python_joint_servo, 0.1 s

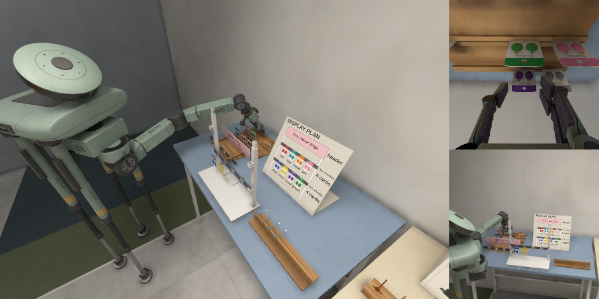R joints -78 98 83 54 105 68 150, 742 621 86, 38 45 -81, -77 64 0, 60. Torso joints 601. Base. Camera 975 -492 747, -32 73 -60, 93 36 -7
arm.servo_j([-1.356, 1.705, 1.456, 0.948, 1.828, 1.184, 2.624])
arm.gripper.move(0.060)
torso.move(0.601)
base.move(0.000, 0.000, 0.000)

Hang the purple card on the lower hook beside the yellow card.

arm.servo_j([-1.312, 1.679, 1.468, 0.867, 1.834, 1.149, 2.659])
